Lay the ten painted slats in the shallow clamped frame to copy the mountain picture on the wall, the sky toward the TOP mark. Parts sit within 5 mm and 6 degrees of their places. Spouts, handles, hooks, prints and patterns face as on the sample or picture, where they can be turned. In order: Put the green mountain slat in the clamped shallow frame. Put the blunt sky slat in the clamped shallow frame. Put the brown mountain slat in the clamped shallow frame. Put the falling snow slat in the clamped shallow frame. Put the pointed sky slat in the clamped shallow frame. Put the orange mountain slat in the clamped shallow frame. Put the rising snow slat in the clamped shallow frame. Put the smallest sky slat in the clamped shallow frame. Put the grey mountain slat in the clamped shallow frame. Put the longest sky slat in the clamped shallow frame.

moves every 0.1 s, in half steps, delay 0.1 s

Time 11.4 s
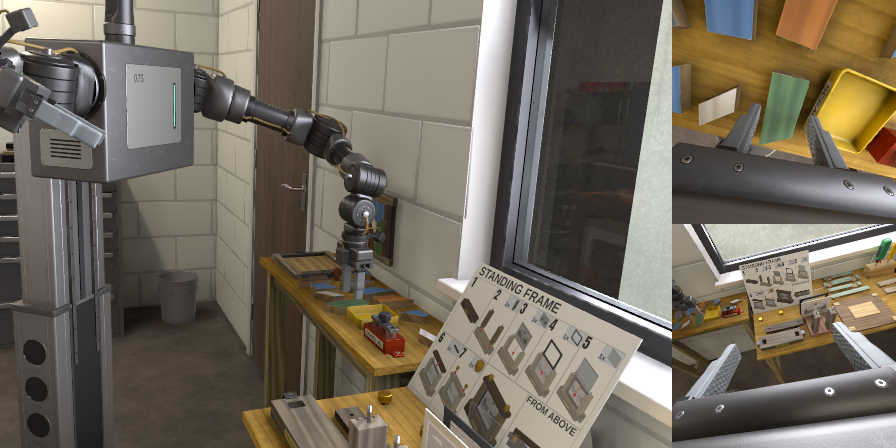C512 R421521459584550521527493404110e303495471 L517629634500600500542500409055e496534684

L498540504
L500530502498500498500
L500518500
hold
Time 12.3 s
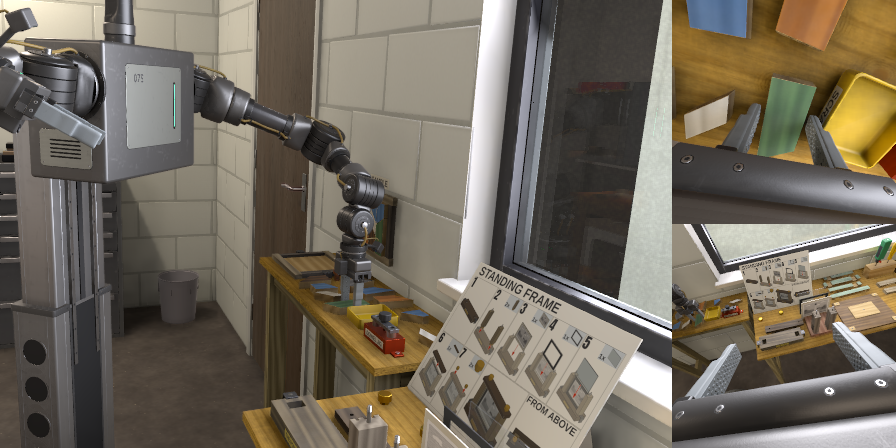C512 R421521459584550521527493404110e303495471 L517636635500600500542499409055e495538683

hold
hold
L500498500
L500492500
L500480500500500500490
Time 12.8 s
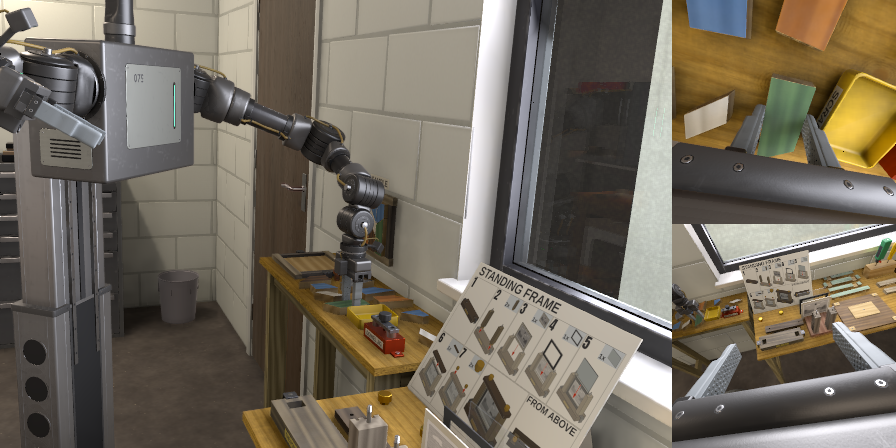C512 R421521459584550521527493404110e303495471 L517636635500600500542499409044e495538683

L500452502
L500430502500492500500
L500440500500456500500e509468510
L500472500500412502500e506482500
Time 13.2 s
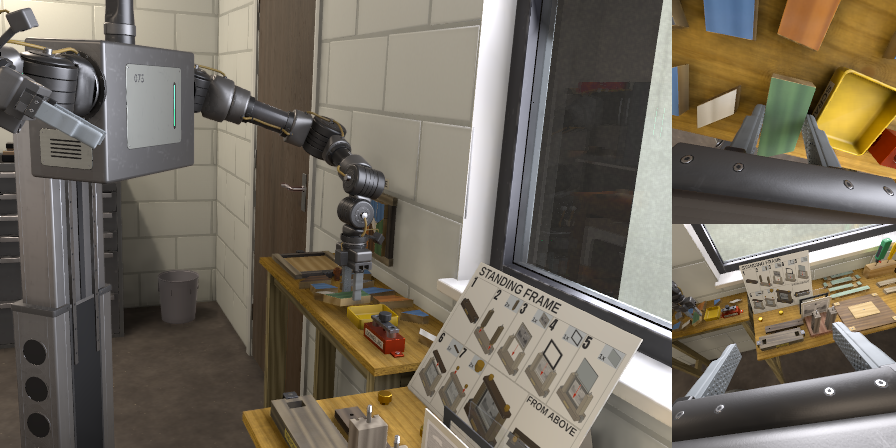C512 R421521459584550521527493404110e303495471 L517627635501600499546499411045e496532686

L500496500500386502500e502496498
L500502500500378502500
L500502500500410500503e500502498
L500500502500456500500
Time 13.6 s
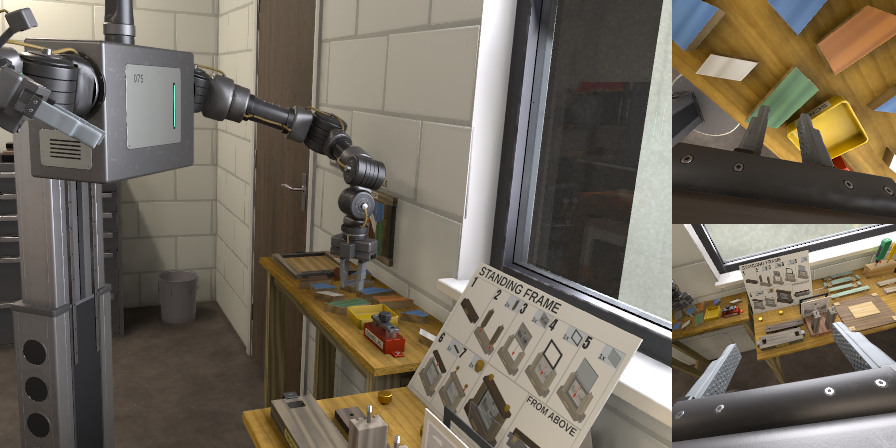C512 R421521459584550521527494404110e303495471 L517625634500600500590500456034e496532686

hold
hold
L496518498500516500517 B500500500
L494534496500536500500
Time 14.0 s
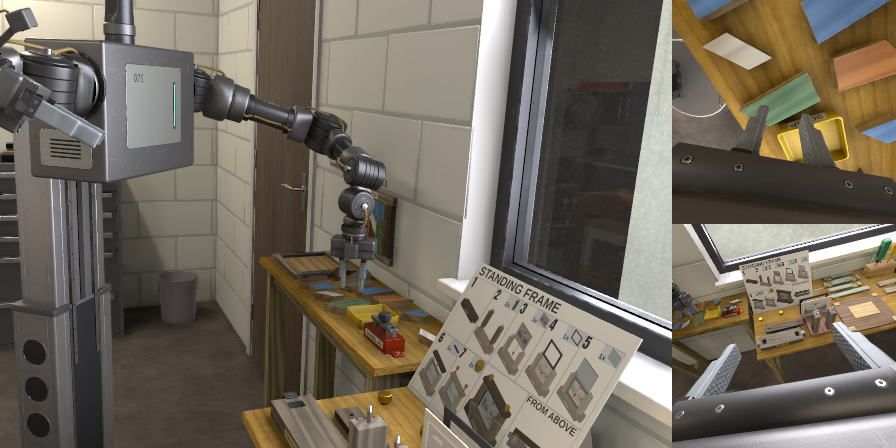C512 R421521459584550521527493404110e303495471 L517625635500600500596500474044e496532686

L494532498500570500500
L500512498500594500500
L500500500500610500500
L500498500500614500500
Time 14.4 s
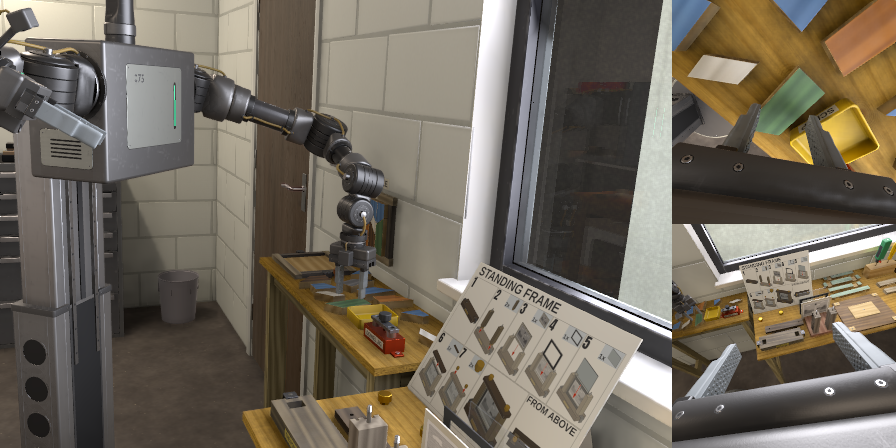C512 R421521459584550521527493404110e303495471 L516630634500600500579500438054e496533684

L498500500500614500500e509476489
L500500500500614500500
L500500500500614500500
L500500500500614500500
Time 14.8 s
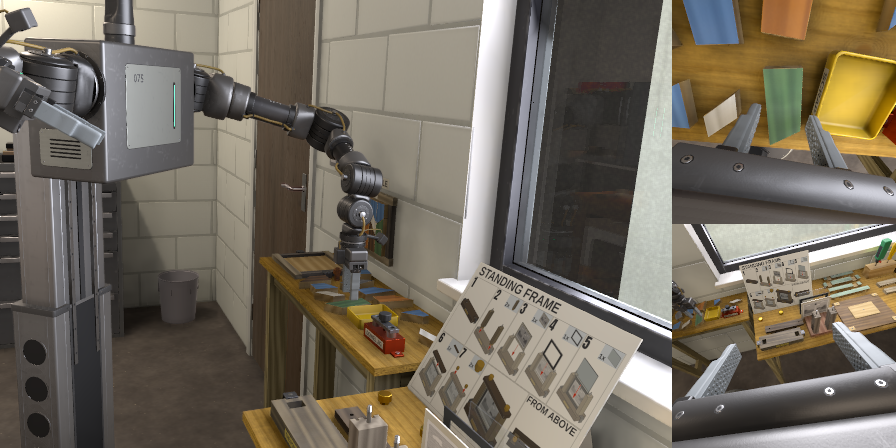C512 R421521459584550521527493404110e303495472 L516630634500600500505500400054e498527682

L500500500500614500500
L500500500500612500500e507474488
L500498502500614500500
L500498500500614500500
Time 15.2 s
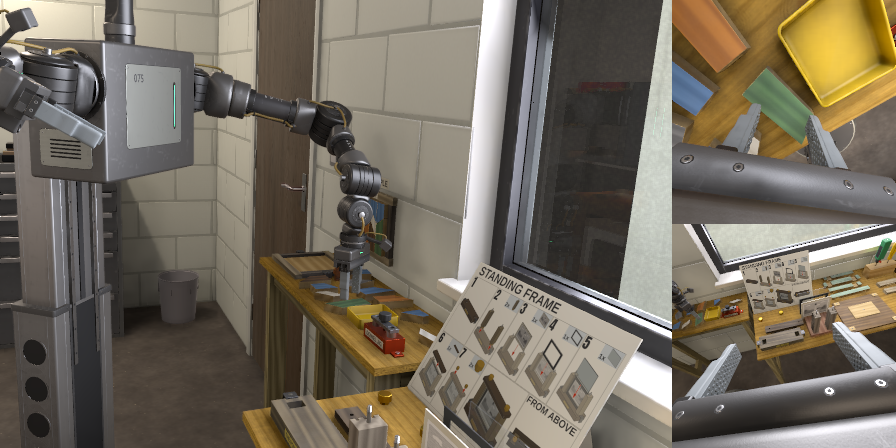C512 R421521459584550521527493404110e303495471 L516630634500600500442500418054e499524680

L500500500500614500500
L500500500500614500500e504486492
L500500500500614500500e502494496
L500500500500614500500e500500500
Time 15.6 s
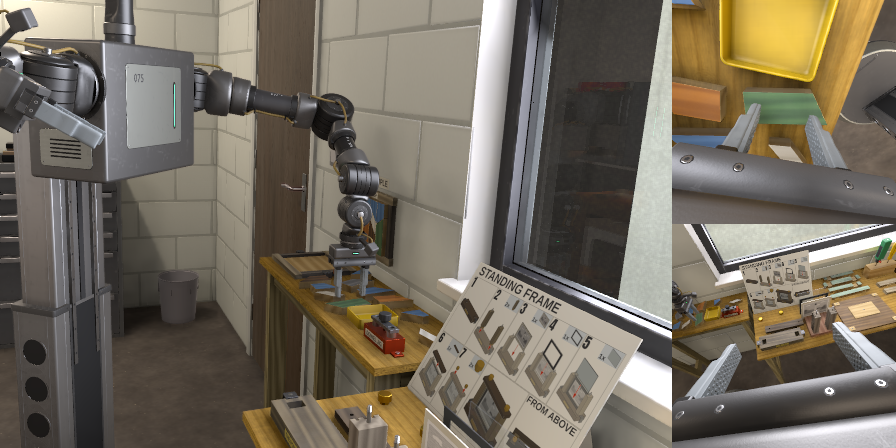C512 R421521459584550521527493404110e303495471 L516630634500600500400500491054e500520678

L500500500500614500500
L500500502500612500500
L500500502500614500500
L500498500500606502500
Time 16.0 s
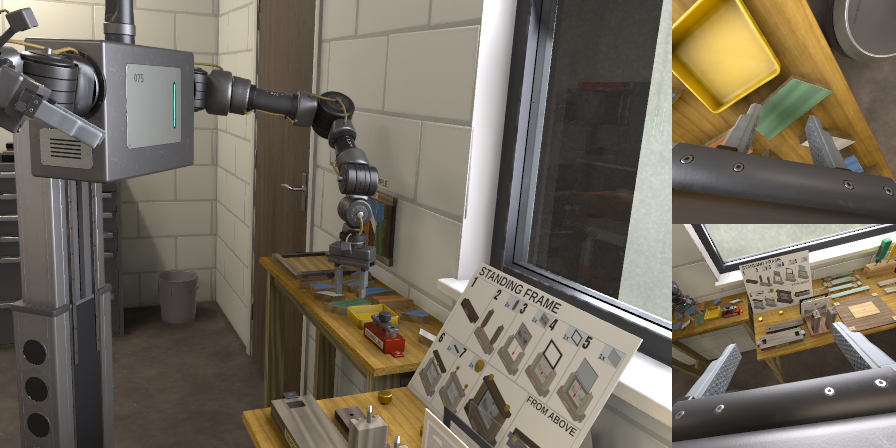C512 R421521459584550521527493404110e303495471 L516630634501600500422500562054e501517676

L500498498500572502500
hold
hold
hold
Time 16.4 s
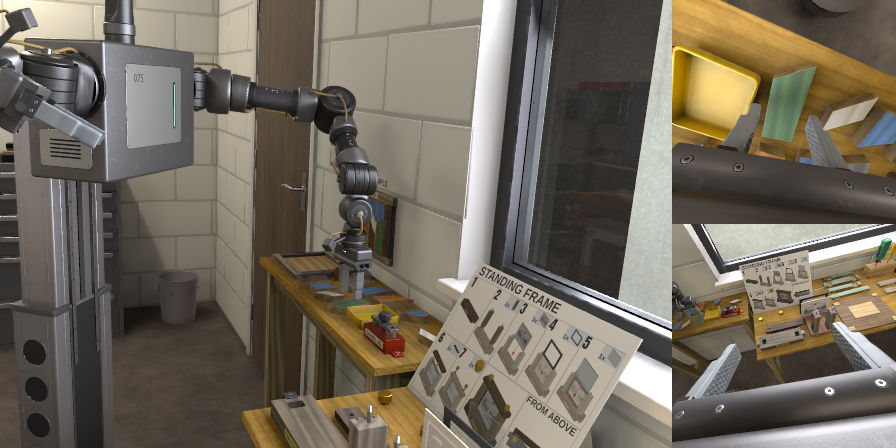C512 R421521459584550521527494404110e303495471 L516629634500600500453500588054e502515674

L500518502
L500534504
L500538502
L502530500
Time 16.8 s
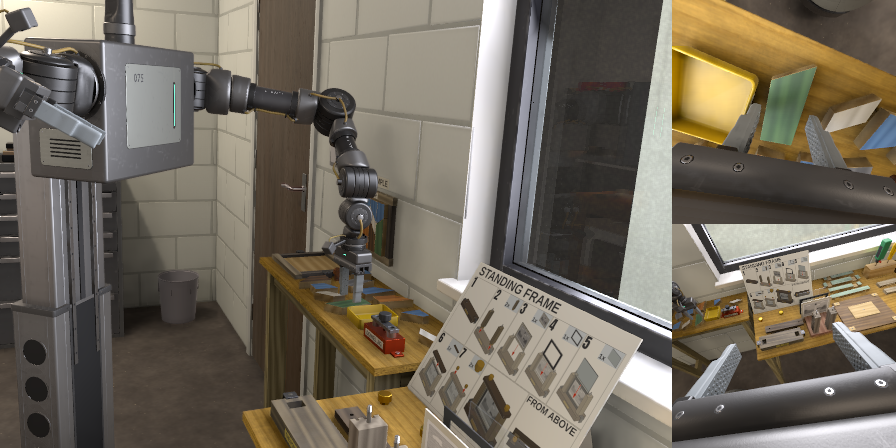C512 R421521459584550521527493404110e303495471 L516633635499600500453500588054e501518674

hold
L500506502
hold
hold
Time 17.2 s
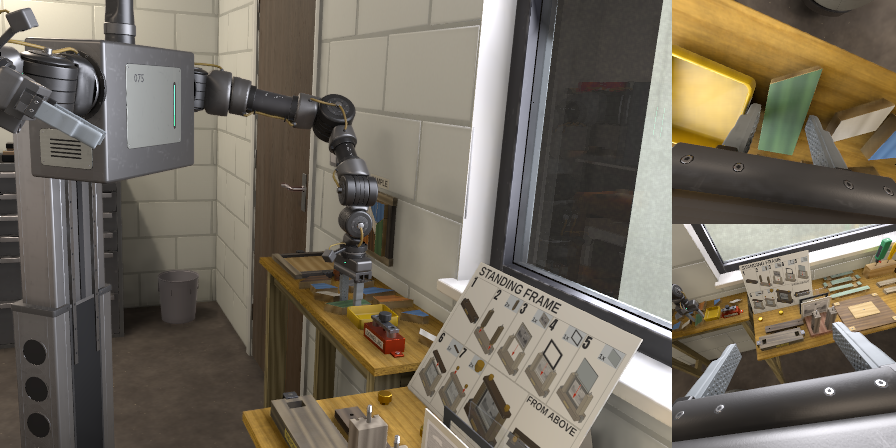C512 R421521459584550521527493404110e303495471 L516636634500600500453500588054e501521673

L500500500500500498483
hold
hold
hold
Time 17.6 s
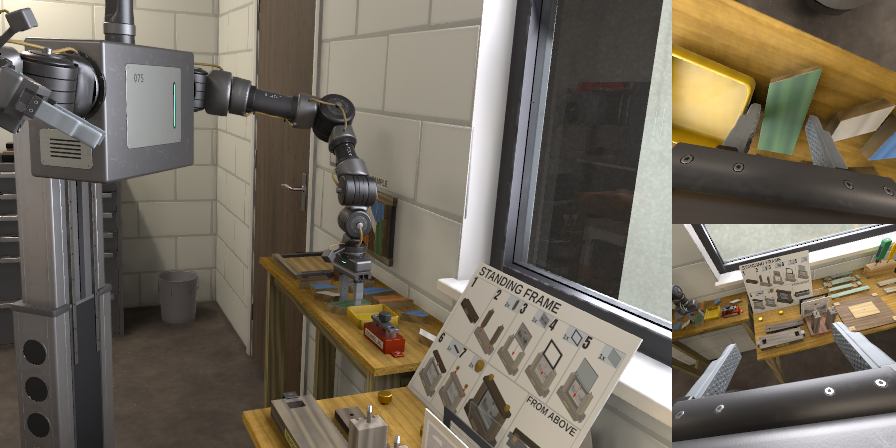C512 R421521459584550521527493404110e303495471 L516637635500600500453500588051e501521673

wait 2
L500496500
L500490500500500500490
L500468500
L500436500
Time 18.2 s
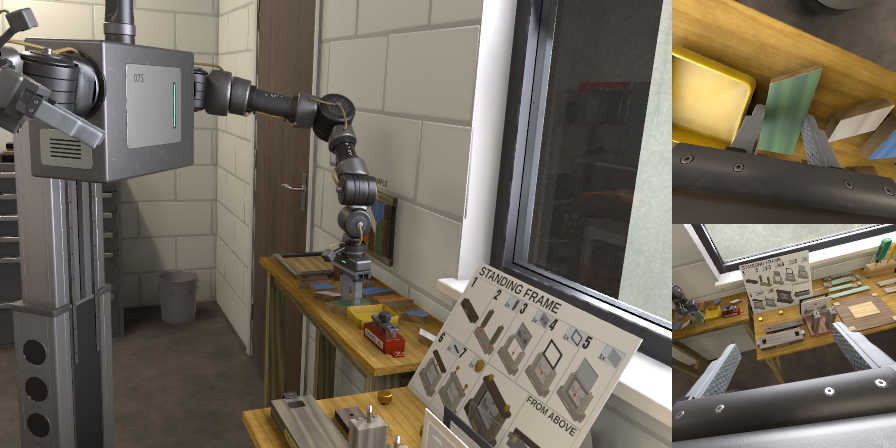C512 R421521459584550521527493404110e303495471 L516636635501600500453500588044e501520673

L500430500500476502500
L498454500500434502500
L498486500500398502500
L500500500500386500500
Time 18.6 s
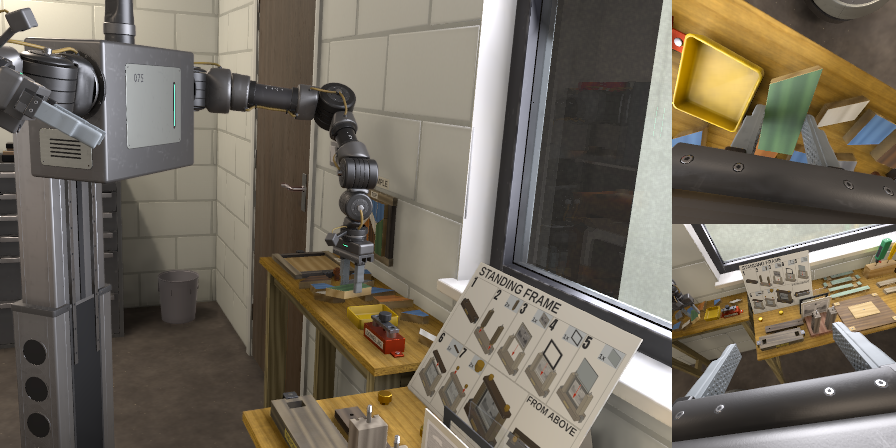C512 R421521459584550521527493404110e303495471 L516625635500600500438500578044e501514677

L502502500500380500500
L502502500500382500500
L500500500500382500500
L500500502500382498500e495520512
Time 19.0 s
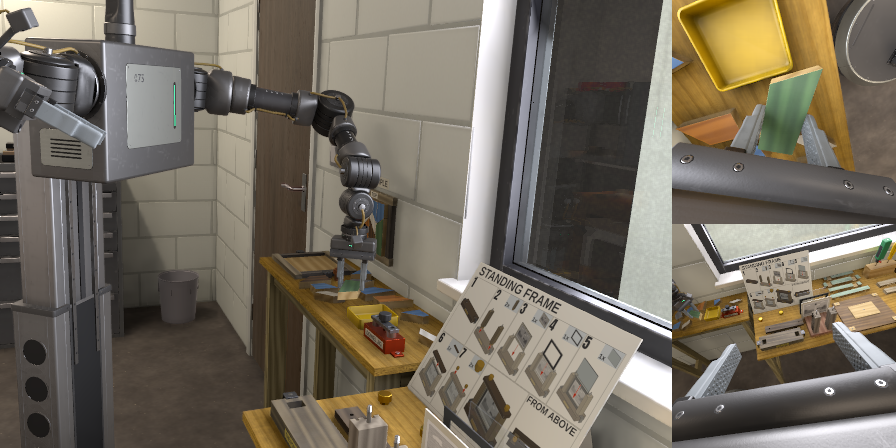C512 R421521459584550521527493404110e303495471 L516625634499600500401499512044e500519680

L498500500500382498500
L500500500500382500500
L495494514500400500500
L488482537500434500500
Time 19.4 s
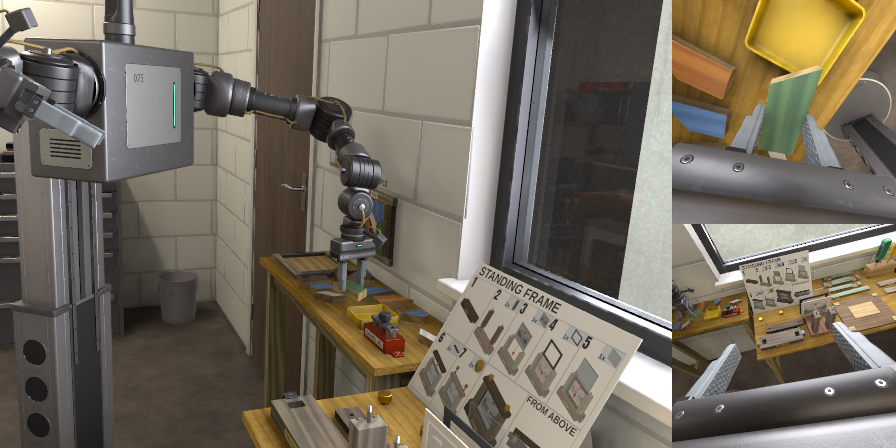C512 R421521459584550521527493404110e303495471 L516625634500600500422500437044e499523683

L477480567500458500500
L469486596500464500500
L464496612500460500500
L462500618498458500500
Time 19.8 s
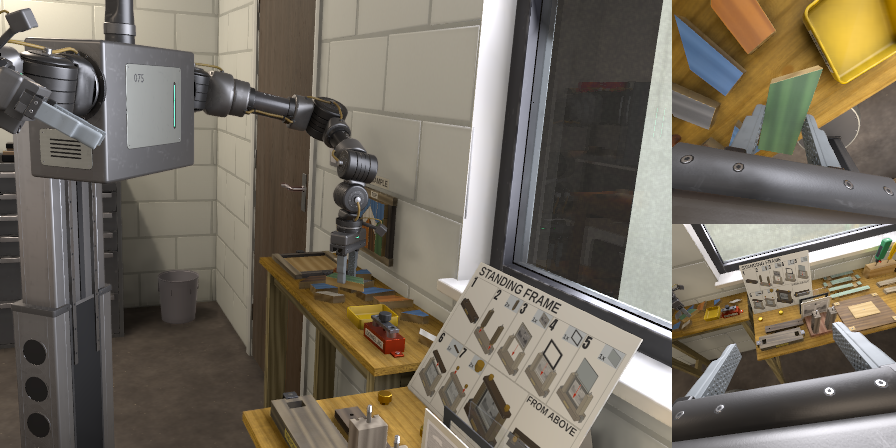C512 R421521459584550521527494404110e303495471 L513622646501600500451500413044e495522695

L462502620500456500500e444488607
L462502618500458502500e441484597
L462500618500456502500
L462498618500456500500
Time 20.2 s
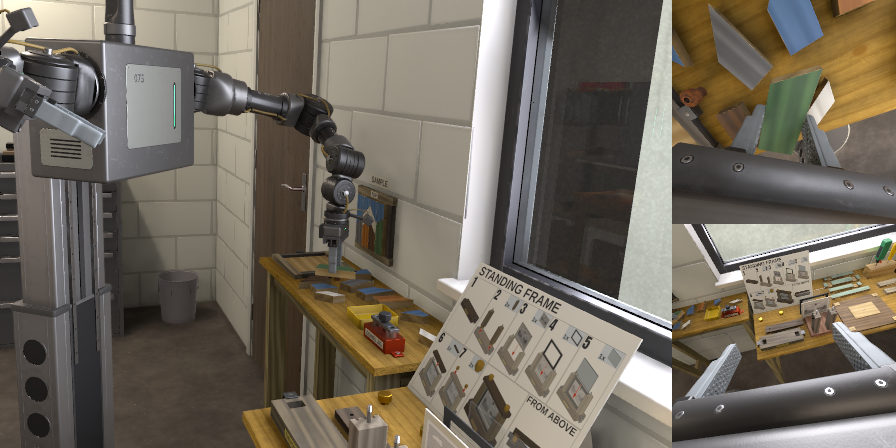C512 R421521459584550521527493404110e303495471 L506623669501600500478500403044e485521716

L462500618500456500500
L462500618500458500500
L464504618500458500500
L464510618500456500500
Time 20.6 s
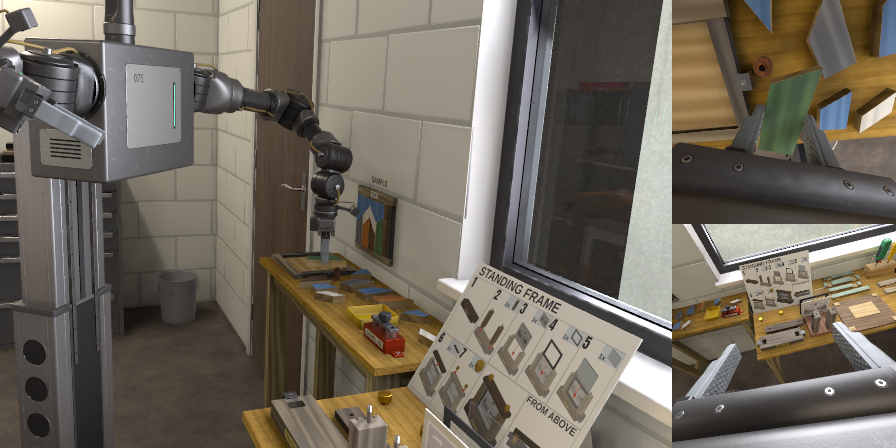C512 R421521459584550521527493404110e303495471 L499622692500600500507500400044e470518733

L467520604502460500500
L474530579500470500500
L485530551500482500500
L493518524500492500500
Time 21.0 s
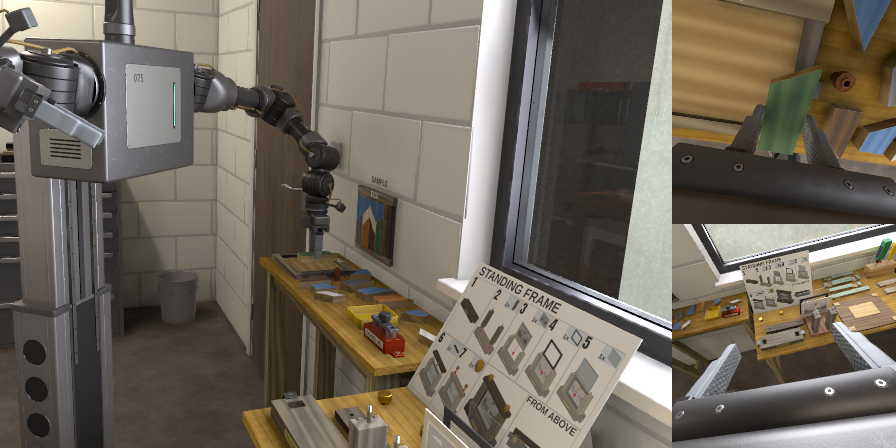C512 R421521459584550521527493404110e303495471 L492627713500600500534500406044e456517743

hold
hold
hold
hold
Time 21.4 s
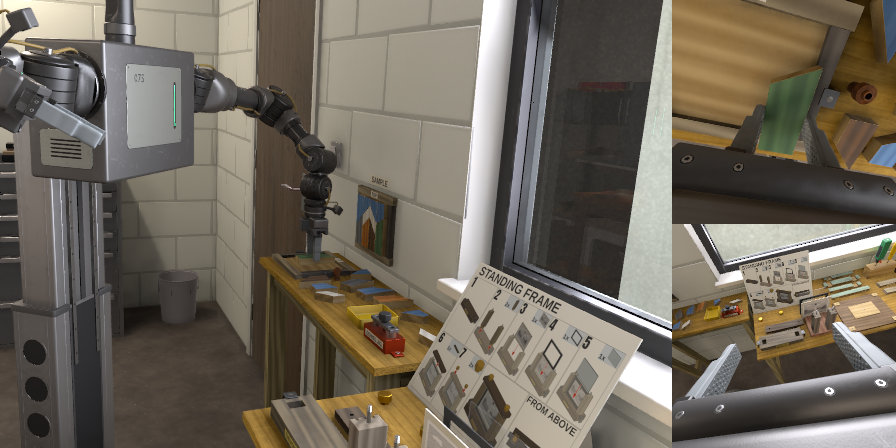C512 R421521459584550521527493404110e303495471 L492628715500600500536500407044e456517744

hold
L502500498
L502500496
hold
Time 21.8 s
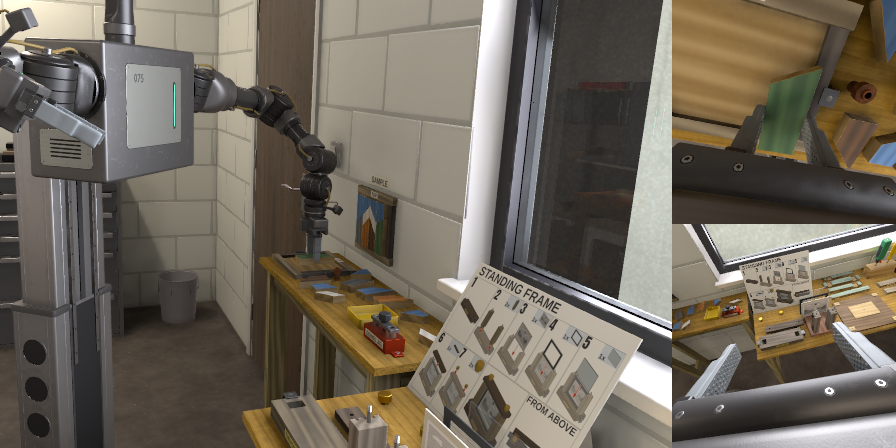C512 R421521459584550521527493404110e303495471 L492628715500600500536500407044e456517744

hold
hold
L500504502
L502508502
L500512502
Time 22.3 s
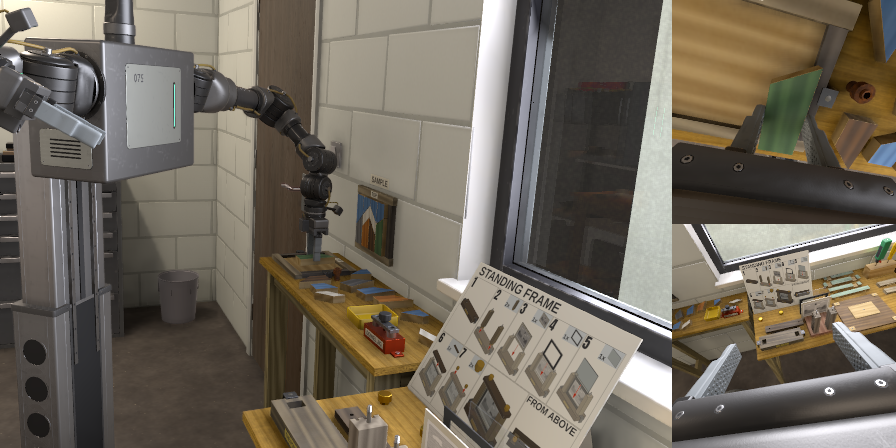C512 R421521459584550521527493404110e303495471 L492629714500600500536500407044e457517743

L500512502
L498510500
L498510496
L498514496
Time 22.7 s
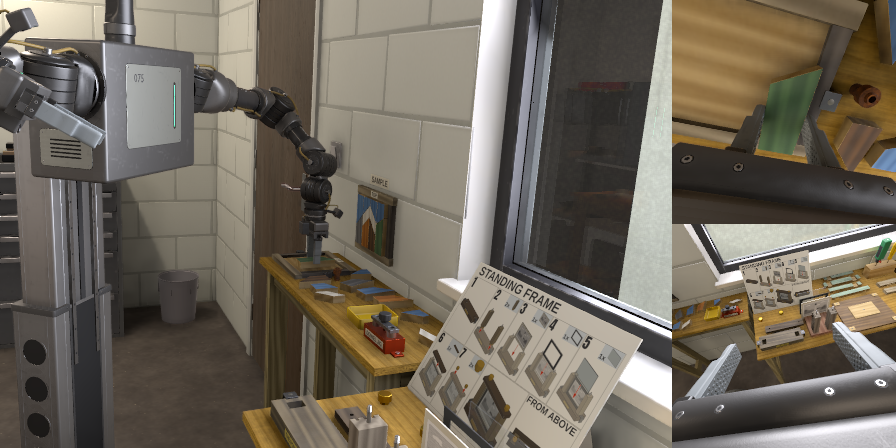C512 R421521459584550521527493404110e303495471 L492631715500600500536500407044e457518743

L500520498
L500518498
L500514498
L500506498
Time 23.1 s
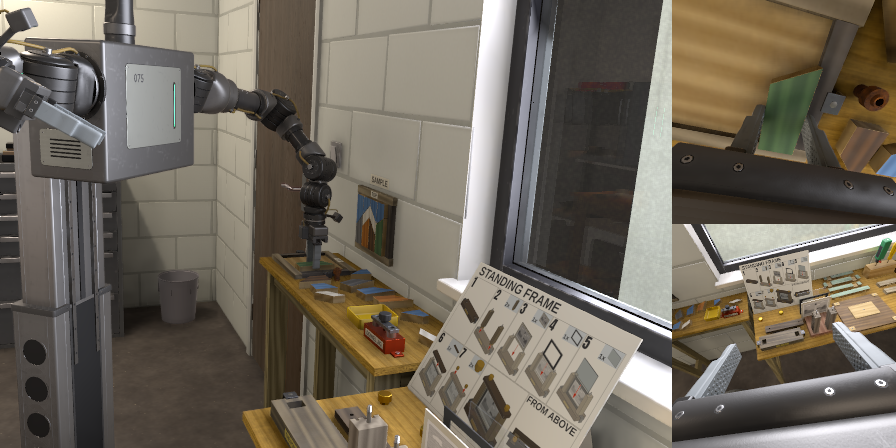C512 R421521459584550521527493404110e303495471 L492634714500600500536500407044e459520742

hold
hold
L500500498500500500513
hold
hold
